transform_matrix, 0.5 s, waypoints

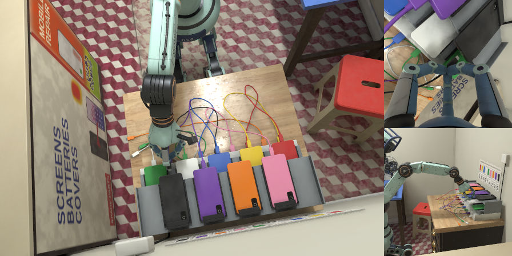R 678 -152 137, 54 -13 -83, 31 -89 34, 0, tips 0 -11 133, 7 3 132, -5 2 134. Base. Camera 867 -41 1054, -28 -2 -96, 17 98 -7
matrix: 0.785 0.305 0.539 0.678 0.435 -0.891 -0.129 -0.152 0.441 0.335 -0.833 0.137; gripper: 0.000; thumb: 0.000 -0.011 0.133; index: 0.007 0.003 0.132; middle: -0.005 0.002 0.134
base: 0.000 0.000 0.000

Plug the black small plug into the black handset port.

matrix: 0.788 0.318 0.527 0.684 0.469 -0.865 -0.179 -0.152 0.399 0.388 -0.831 0.139; thumb: 0.000 -0.006 0.130; index: 0.001 0.000 0.128; middle: 0.005 -0.003 0.127
